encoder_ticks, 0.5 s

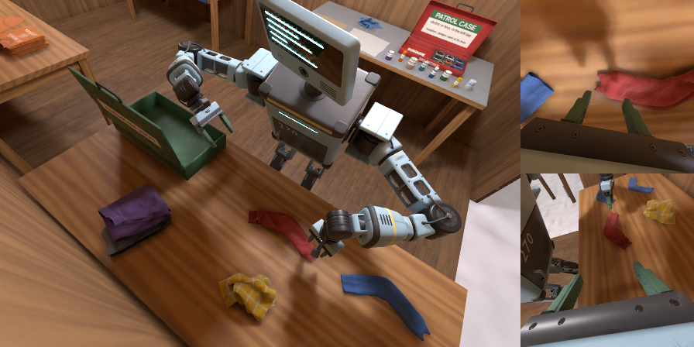R joints 104 84 -67 133 132 -62 -46, 346 -212 248, 0 77 -64, 100 -2 -3, 90. L joints 106 65 -85 122 -96 87 37, 420 295 81, -1 -2 -100, -34 -94 2, 56. Torso joints 403. Base. Camera 846 219 941, -53 -26 -81, -57 81 11
3236,3009,1285,3561,3546,1347,1522,90,3250,2784,1078,3433,959,3042,2472,56,403,0,0,2048

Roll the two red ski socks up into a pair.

3236,3009,1285,3562,3546,1347,1523,90,3185,2794,1068,3384,945,2960,2433,59,403,0,0,2048
